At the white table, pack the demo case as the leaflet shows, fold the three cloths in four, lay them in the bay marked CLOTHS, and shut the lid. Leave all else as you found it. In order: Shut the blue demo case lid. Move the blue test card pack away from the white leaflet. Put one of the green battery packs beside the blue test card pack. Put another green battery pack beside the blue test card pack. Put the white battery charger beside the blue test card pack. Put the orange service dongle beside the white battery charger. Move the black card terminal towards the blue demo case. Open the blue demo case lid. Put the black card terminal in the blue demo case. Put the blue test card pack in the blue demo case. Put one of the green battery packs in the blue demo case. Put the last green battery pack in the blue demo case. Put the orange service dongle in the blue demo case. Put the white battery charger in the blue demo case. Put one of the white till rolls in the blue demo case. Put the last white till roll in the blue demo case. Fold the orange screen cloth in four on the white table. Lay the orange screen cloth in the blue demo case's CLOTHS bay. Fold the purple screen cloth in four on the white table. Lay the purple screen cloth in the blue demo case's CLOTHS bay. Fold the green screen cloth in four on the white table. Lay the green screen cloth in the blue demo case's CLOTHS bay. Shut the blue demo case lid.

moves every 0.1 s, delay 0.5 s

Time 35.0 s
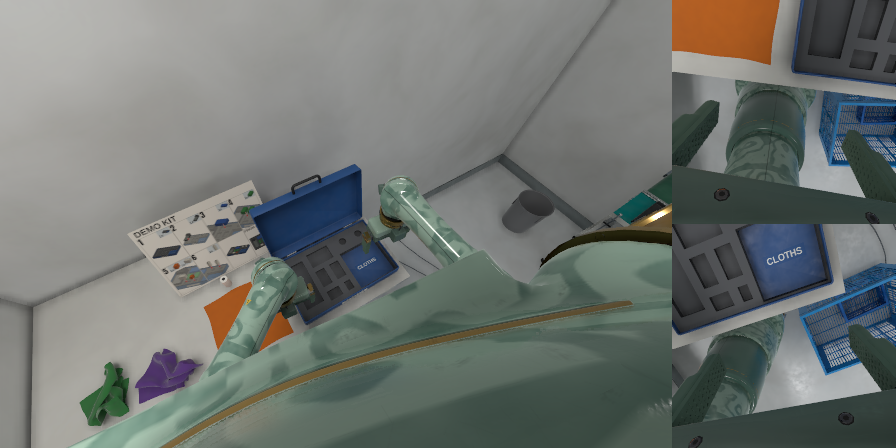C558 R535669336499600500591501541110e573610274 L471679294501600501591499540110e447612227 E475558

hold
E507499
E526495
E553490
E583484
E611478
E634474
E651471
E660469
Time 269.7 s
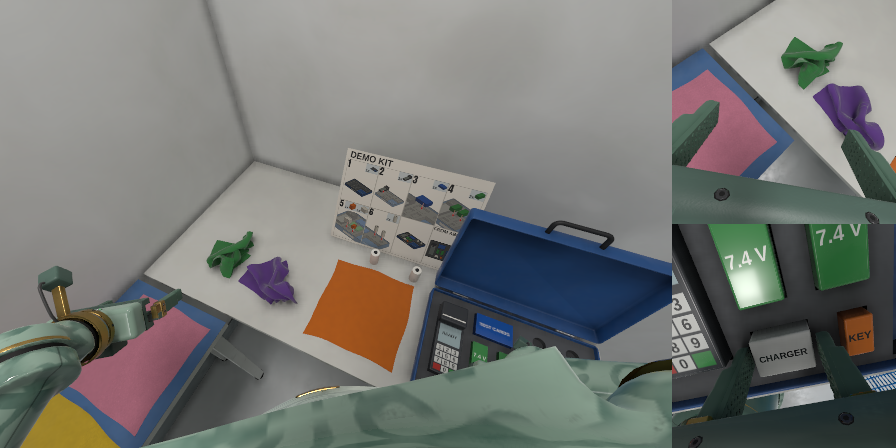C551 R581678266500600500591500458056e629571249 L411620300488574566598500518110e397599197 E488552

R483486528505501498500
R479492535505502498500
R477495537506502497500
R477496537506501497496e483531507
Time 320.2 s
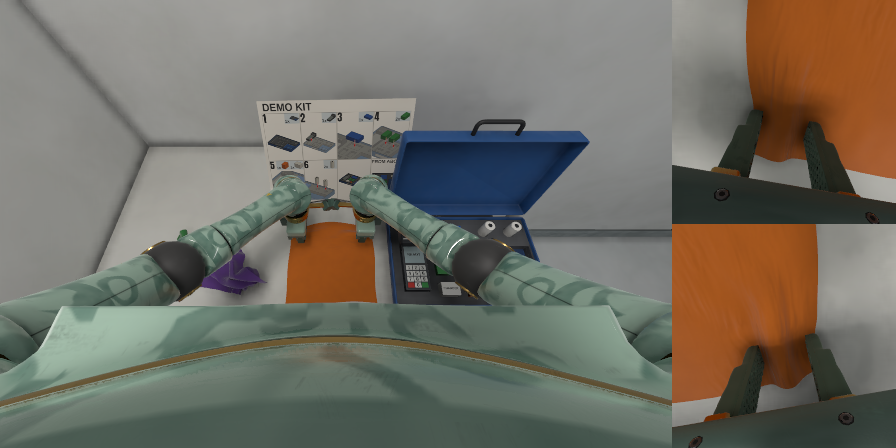C563 R520683333500600500502500600039e558598279 L477683334500600500498500400038e437599280 E500563

R501502499500500500503
hold
hold
R501502499499500500497
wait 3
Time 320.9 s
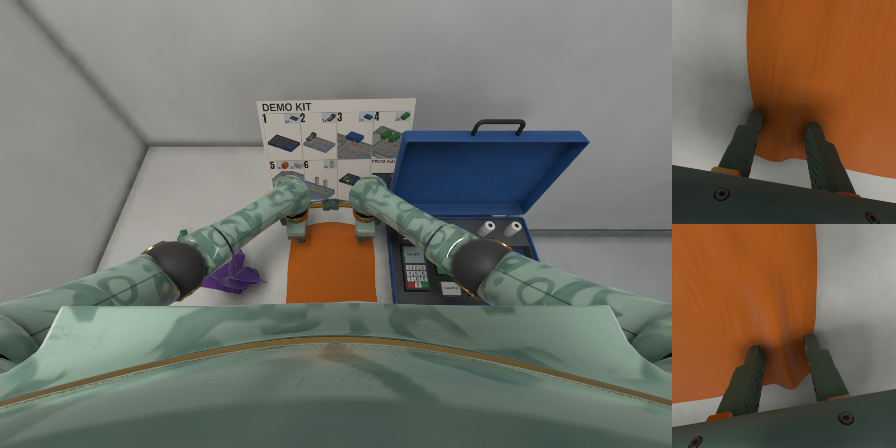C563 R520683333500600501502499600036e558598279 L477683334500600500498500400038e437599280 E500563

hold
hold
R501502498500500500503
hold
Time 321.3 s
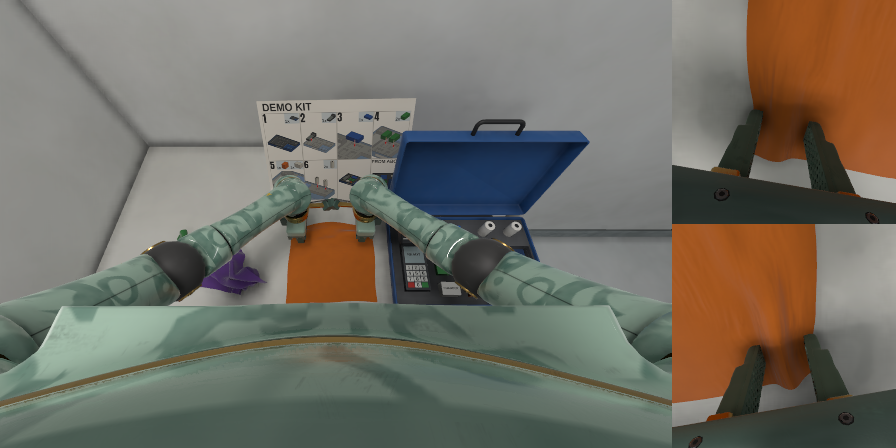C563 R520683333500600500502500600036e558598279 L477683334500600500498500400038e437599280 E500563

R501502499499500499497
hold
R500502499500500500500
hold
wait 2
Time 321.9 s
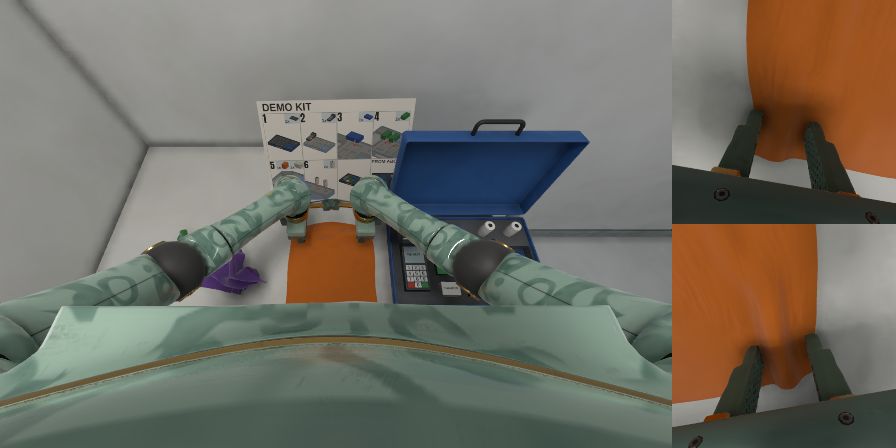C563 R520683333500600500502500600037e558598279 L477683334500600500498500400038e437599280 E500563

R501502499499500500503
hold
hold
R500502499500500500497
hold
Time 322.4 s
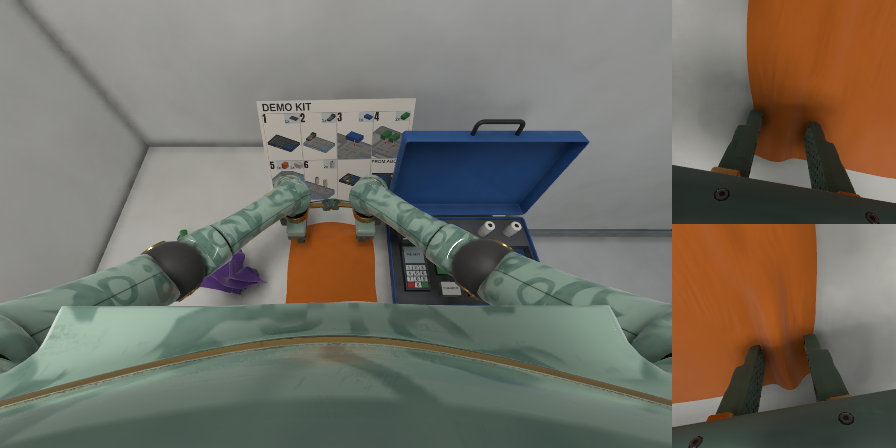C563 R520683333500600500502500600036e558598279 L477683334500600500498500400038e437599280 E500563

hold
hold
hold
hold
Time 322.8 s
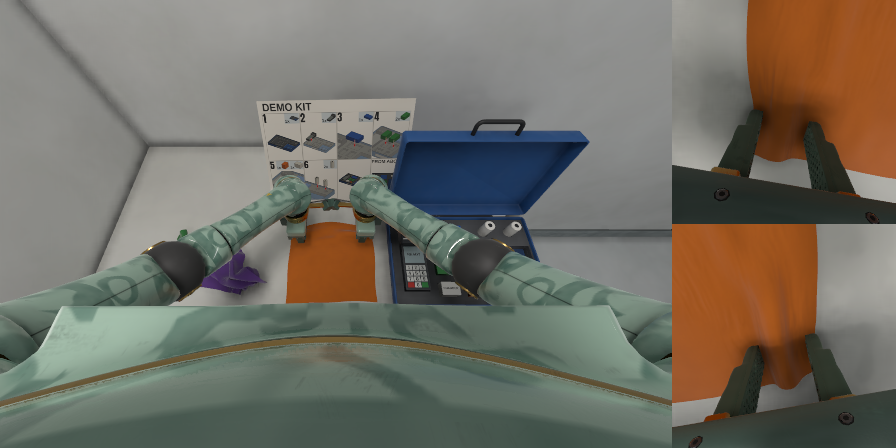C563 R520683333500600500502500600039e558598279 L477683334500600500498500400038e437599280 E500563

R501502499500500499503
hold
hold
hold
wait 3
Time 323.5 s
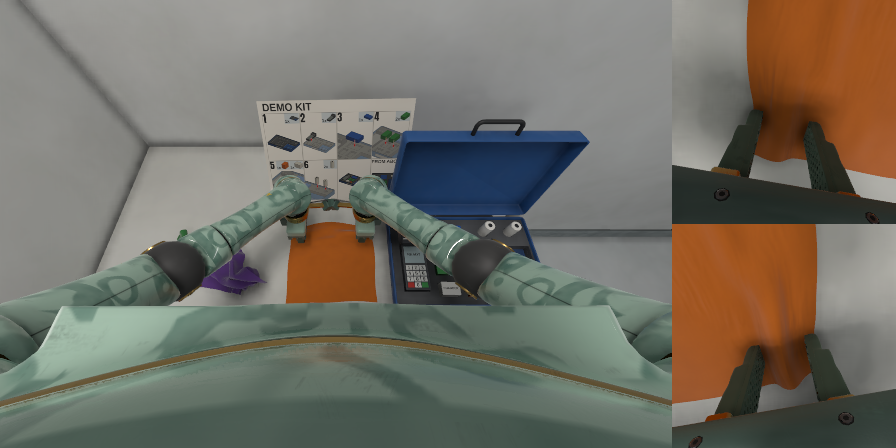C563 R520683333500600501502499600037e558598279 L477683334500600500498500400038e437599280 E500563

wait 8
R500502499499500500492 L500502499500500500492
hold
hold
R501503499500500500497
hold
hold
hold
hold
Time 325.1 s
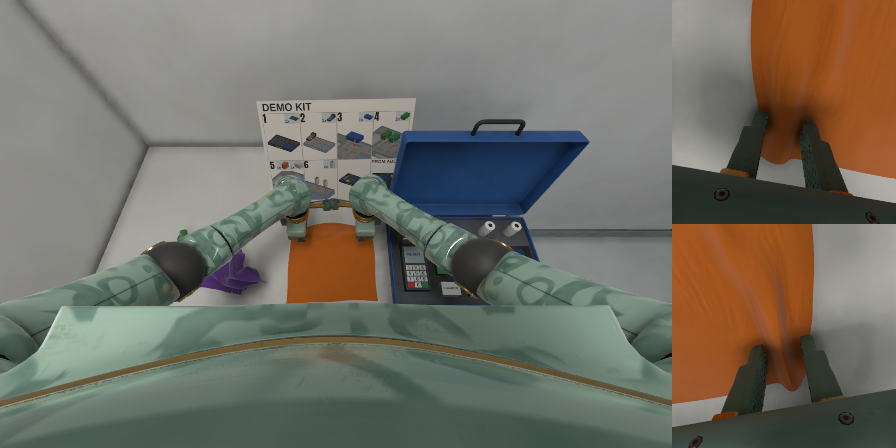C563 R520683333500600500502500600031e557598279 L477683334500600501498501400031e437599280 E500563

hold
R501502498500500500503
hold
R501503499499500500497
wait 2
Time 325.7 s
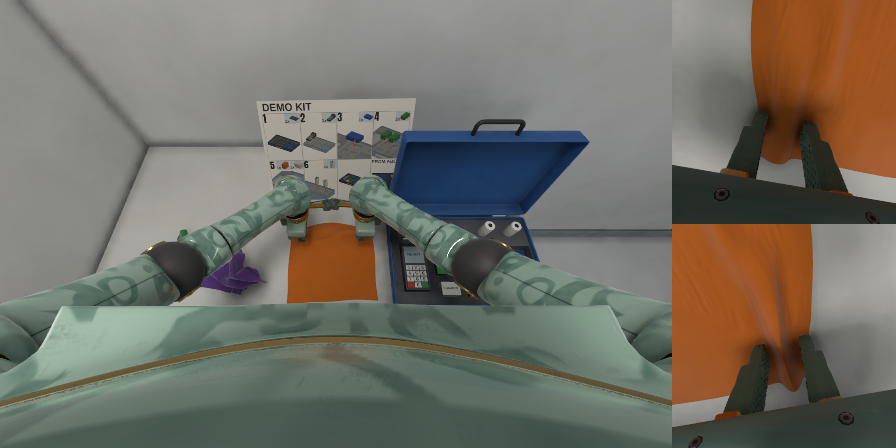C563 R520683333500600500502500600028e557598279 L477683334500600501498501400031e437599280 E500563

hold
hold
hold
hold
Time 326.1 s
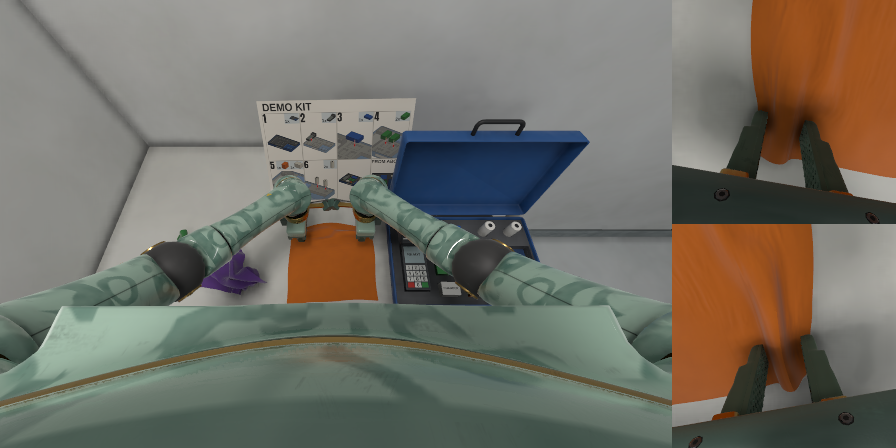C563 R520683333500600500502500600031e558598279 L477683334500600501498501400031e437599280 E500563

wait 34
R501502498500500499492 L499502498499500500491
hold
hold
R501502499499500500497 L499502498500500500497
hold
hold
R501502499500500500492 L499502499499500500491
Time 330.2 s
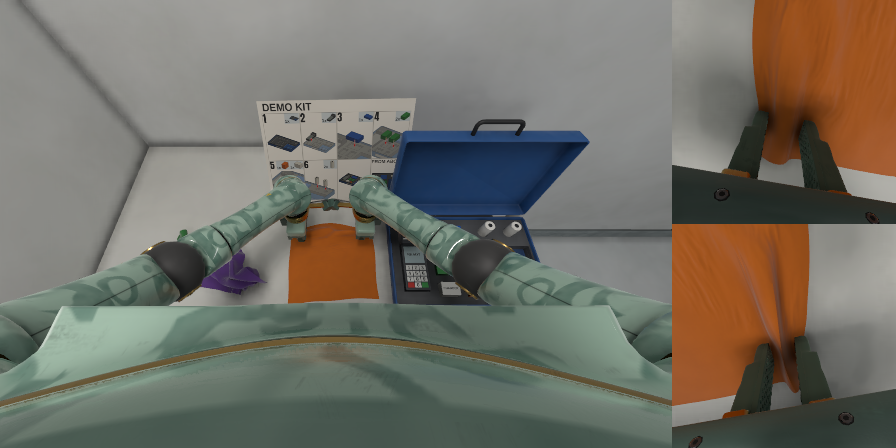C563 R520683333500600501502499600021e558598279 L477683334500600500498500400029e437599280 E500563

hold
hold
R501502498499500499496 L500502499500500500495
hold
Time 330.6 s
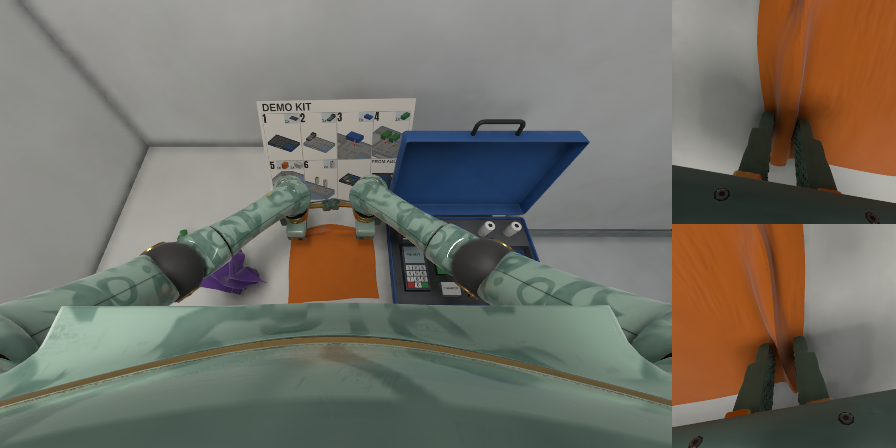C563 R520683333500600500502500600018e558598279 L477683334500600501498501400019e437599280 E500563

R500503498500500500497
hold
L499502498499500500496
hold
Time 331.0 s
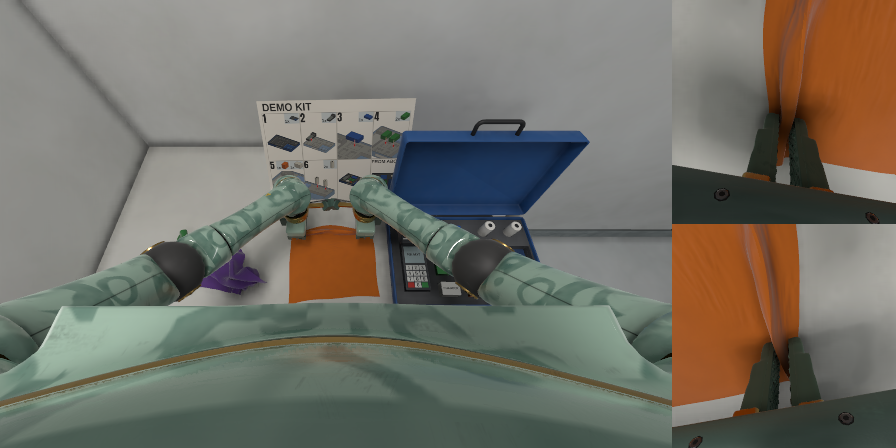C563 R520683333500600501502499600003e558598279 L477683334501600500498500400009e437599280 E500563

hold
R501500498 L499499498500499501500
R501496497500500500500 L499496497501499501500
R501490497502500500500 L500489497502500500500
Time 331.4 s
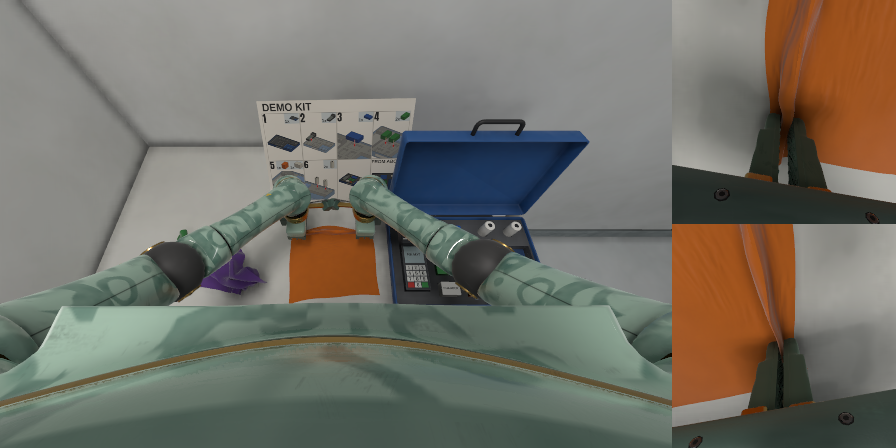C563 R520683333500600501502499600002e558598279 L477683334500600501498501400009e437599280 E500563

R500484497503500500500 L500483496503501500500
R500482496504500500500 L500482494504500500500
R501483494504500499500 L500482492504500500500
R501485491505500499500 L500484489504500500500
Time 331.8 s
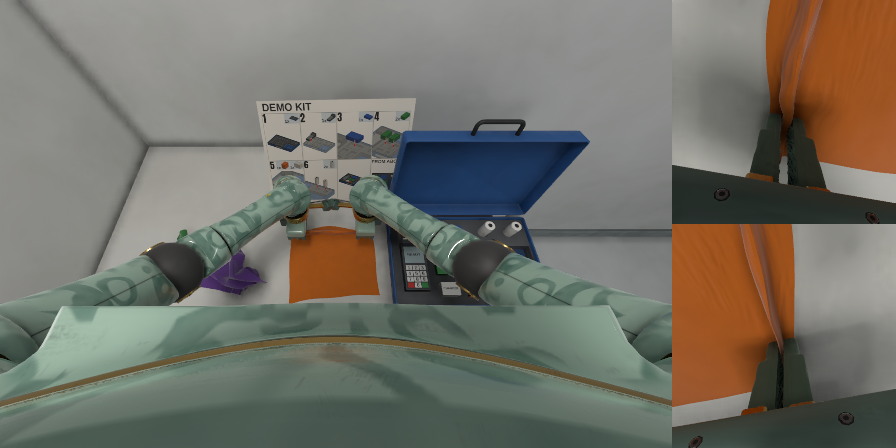C563 R520683333500600501502499600002e558598278 L477682333500600501499501400008e437599279 E500563

R501487488505500500500 L501486487505500500500
R501488487505500500500 L502487485506500500500
R501489487506500500500 L502488484506500500500
R501492486506500500500 L501491483506500500500
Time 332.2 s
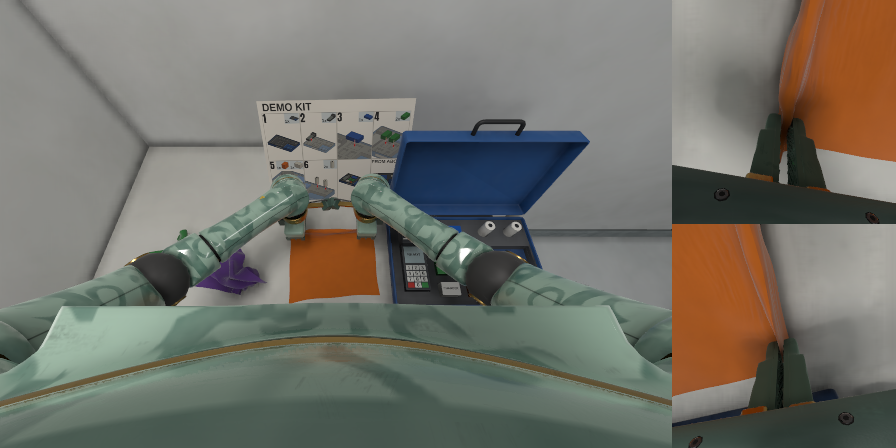C563 R520676331500600506502494600002e563601275 L477675331500600506498506400008e431601276 E500563

R501495486506500500500 L501495482506500500500
R502498486507500500500 L501499482506500501500
R502501485507500500500 L502501481506500500500
R502502485507499500500 L502503481507500500500
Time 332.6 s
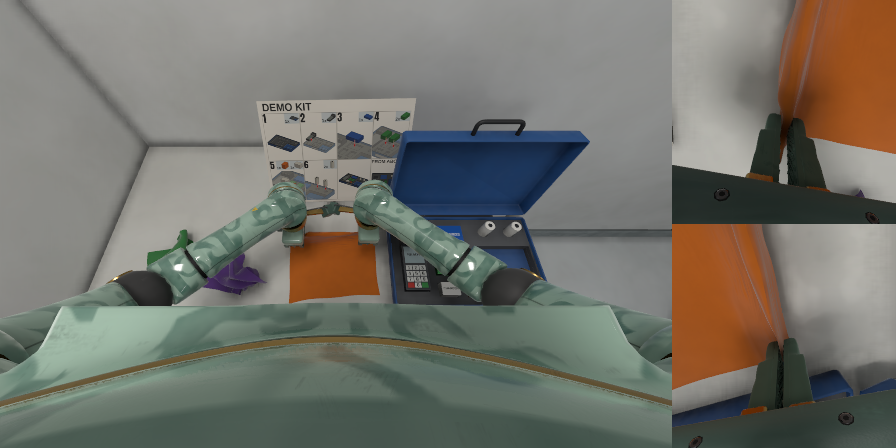C563 R520670326500599514502486599002e569604269 L477669325501599514498514401008e424603270 E500563

R502503485507500499500 L502504481507500500500
R501505486506500499500 L501506481506500500500
R501506487506500500500 L501508482506500500500
R501507487506500500500 L501509483506501500500
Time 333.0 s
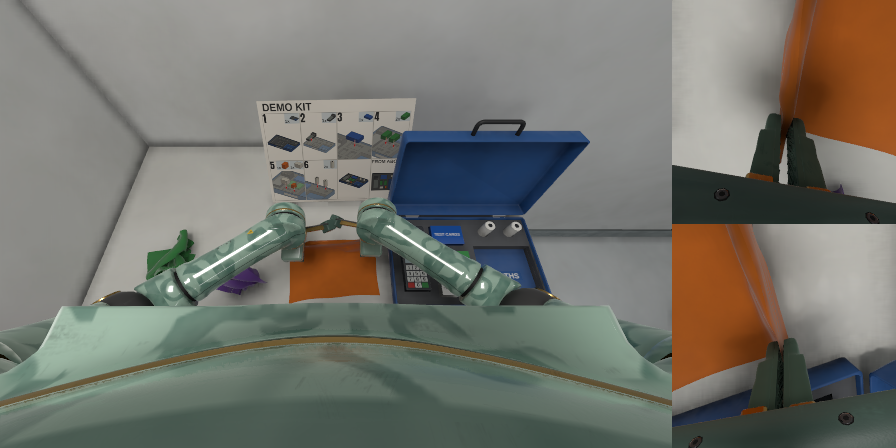C563 R521668321500597522502478597002e575606261 L477667318500597522498522403008e420605262 E500563

R501507488506500500500 L501508485506500500500
R501505492505500500500 L500507489504500500500
R501503495 L500504493502500500500
L500502497
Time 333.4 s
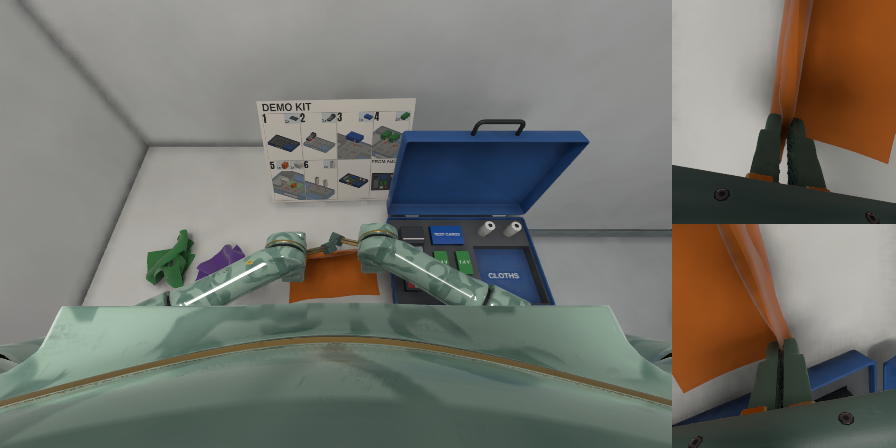C563 R521670313501594533502467594002e579607254 L478669309501594533499533406008e416606254 E500563

hold
R500500500
hold
R500500500501500500500
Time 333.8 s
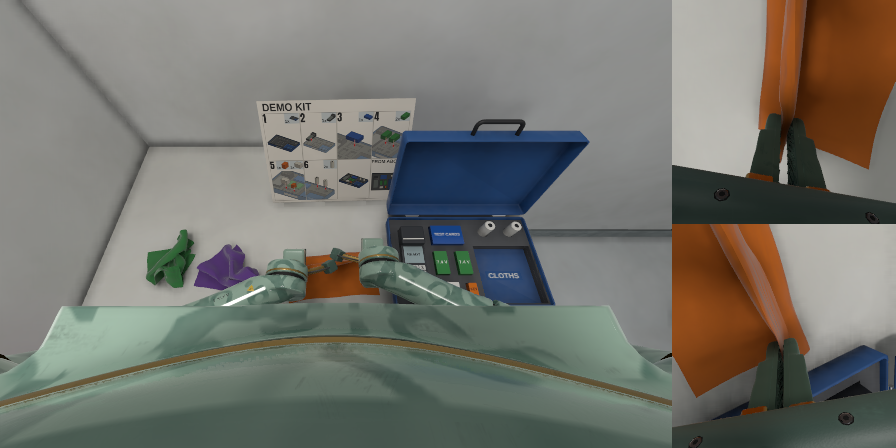C563 R521673309501592540502460592002e581608249 L478672303501592540499540408008e415607249 E500563

R500500499 L500500499501500500500
R501501498502500500500 L500501498502500500500
R501503496504500500500 L500503496504500501500
R501504495505500500500 L500504493505500501500
R501505494506500500500 L500505492506500500500
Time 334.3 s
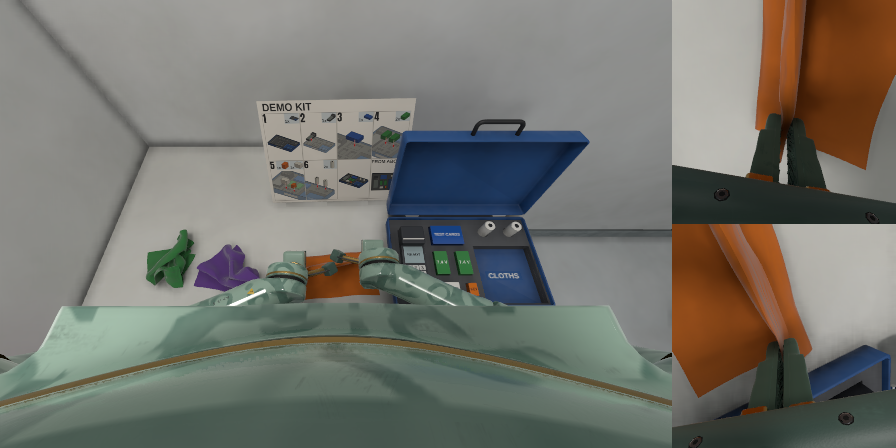C563 R521673309501592540502460592002e581608249 L478673303501592540499540408008e414607248 E500563

R501506493507500499500 L500506493507500500500
R501506494506500499500 L500506493506500500500
R501505495505500500500 L501505493505500500500
R501503496 L500503495503500500500
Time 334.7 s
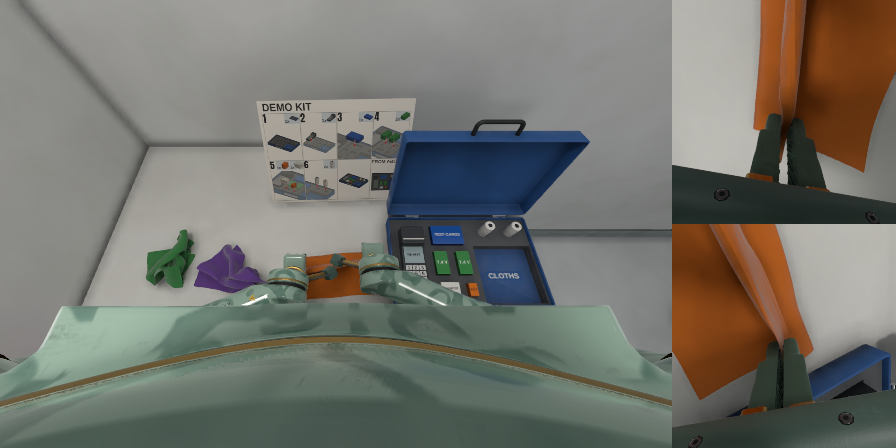C563 R521674307501590544502456590002e582608247 L478674301501590544498544410008e414607247 E500563

R501502498502500500500 L500502497502501500500
R500501499
L500501499500500500500
L500500500
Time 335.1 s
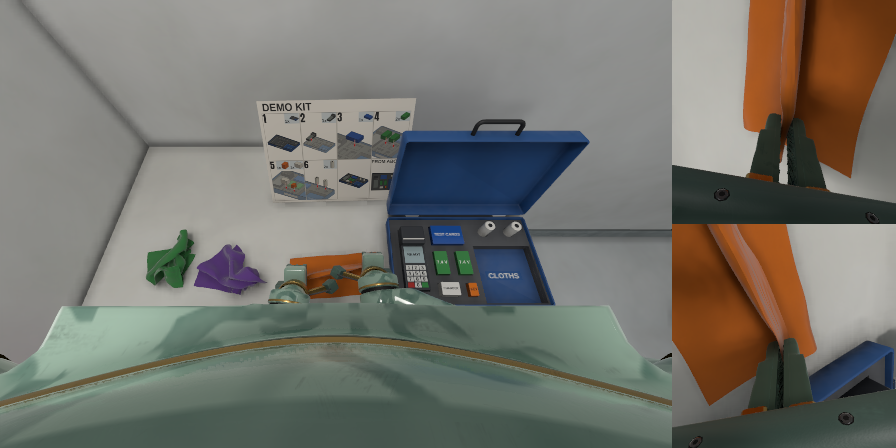C563 R522677305501585552501448585002e582608244 L478676298501585552499552415008e414608243 E500563

hold
R500500500500500500518 L500499500500500500512
hold
hold
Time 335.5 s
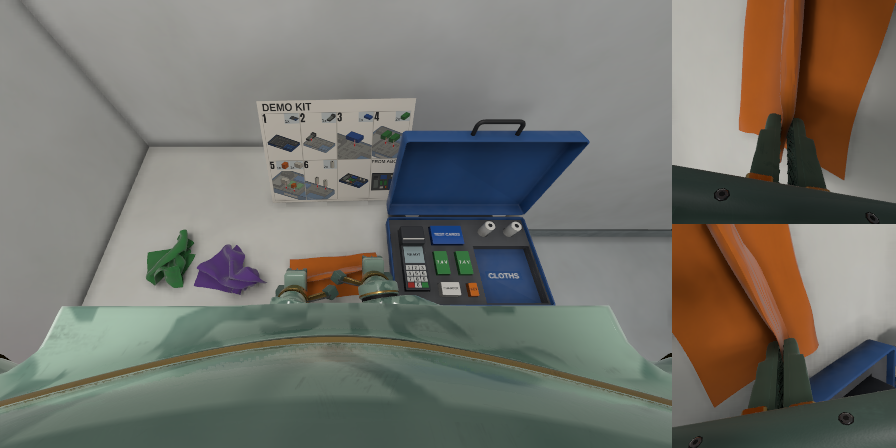C563 R522677304501584554501446584002e583608243 L479677297501584555498555416008e414608242 E500563

L500500500
R500500499500500500516 L500500500500500500516
hold
hold
hold
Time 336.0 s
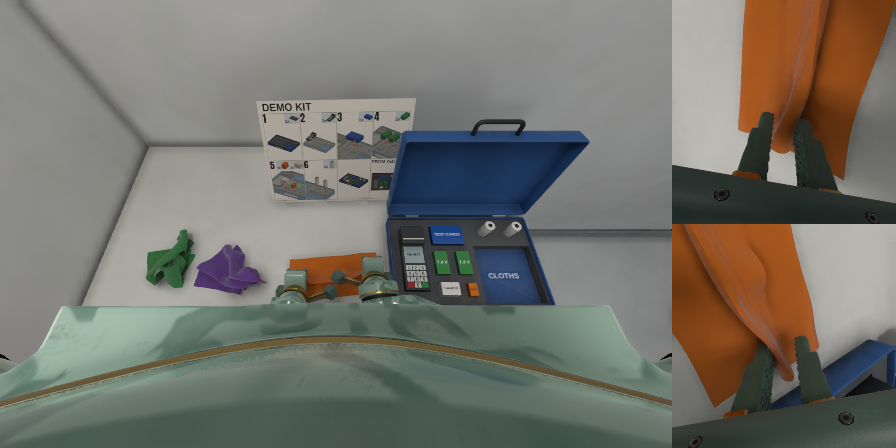C563 R522677304501584554501446584020e583608243 L479677297501584555498555416020e414608242 E500563

R500498499 L500498499499500500500
R500496498498500500500 L500496498497500500500
R500494497495500500497 L500494496495500500500
R500492496493500500500 L500492495493500500491
